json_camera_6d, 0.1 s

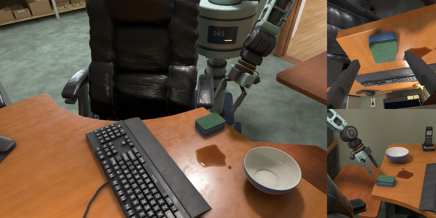R 217 -23 881, -43 84 33, 52 53 -67, 80. Camera 624, -3 -78 -63
{"arm": {"position": [0.217, -0.023, 0.881], "rotation": [0.738, 0.117, 0.665, 0.522, 0.526, -0.672], "gripper": 0.080}}

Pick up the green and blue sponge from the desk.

{"arm": {"position": [0.224, -0.014, 0.879], "rotation": [0.744, 0.143, 0.653, 0.500, 0.530, -0.685], "gripper": 0.080}}
